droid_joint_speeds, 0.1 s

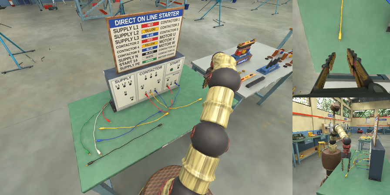R joints 51 43 12 54 -5 63 32, 526 -636 119, 3 -15 -99, 99 16 0, 42. Torso joints 170. Base. Head -25 46. Camera 50 149 803, 62 -29 -72, -43 -90 0

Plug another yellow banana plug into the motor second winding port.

[-0.08, -0.24, 0.24, 0.38, -0.06, -0.35, 0.33, 0.84, 0.000, 0.000, 0.000, 0.00, 0.00, 0.00]
